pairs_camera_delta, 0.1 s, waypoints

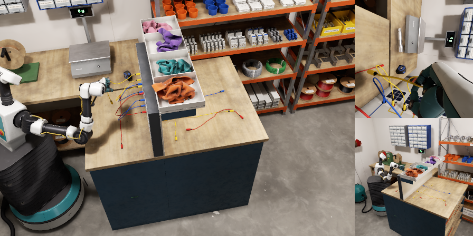R -411 -182 2128, 59 10 80, -65 -52 55, 0, tips 16 42 107, 19 51 108, 6 45 63, -10 43 56, -22 42 51. Base. Camera 1691, -3 -68 -73

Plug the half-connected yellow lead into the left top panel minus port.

position x=-8 y=+23 z=+17 rotation rx=+0.6 ry=-4.3 rz=+4.6 thumb thumb_x=+3 thumb_y=+15 thumb_z=-10 index index_x=+3 index_y=-14 index_z=-10 middle middle_x=+0 middle_y=-1 middle_z=+1 ring ring_x=+0 ring_y=+0 ring_z=+0 little little_x=+1 little_y=-1 little_z=+1
